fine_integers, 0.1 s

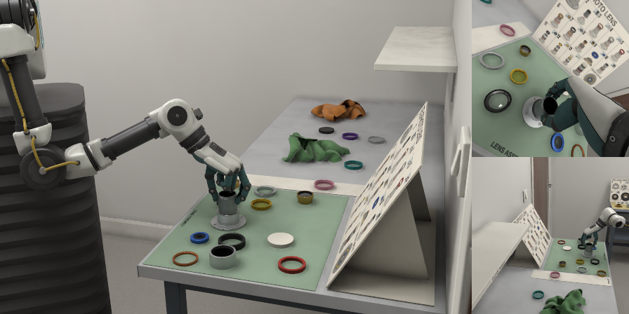R 444 -324 69, 1 1 -100, 89 -46 0, 36, tips 15 21 124, 24 72 126, 6 72 125, -10 41 56, -22 42 51. Base. Camera 159 -1483 604, 24 91 -34, 96 -27 -3
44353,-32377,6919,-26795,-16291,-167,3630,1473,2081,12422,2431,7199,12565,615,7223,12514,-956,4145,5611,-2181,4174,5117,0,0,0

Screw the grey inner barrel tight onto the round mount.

44359,-32356,6911,-30192,-8686,0,2129,1845,4985,11522,2131,5500,12166,621,5724,12040,-1057,4336,5536,-2153,4175,5100,-6,-7,2
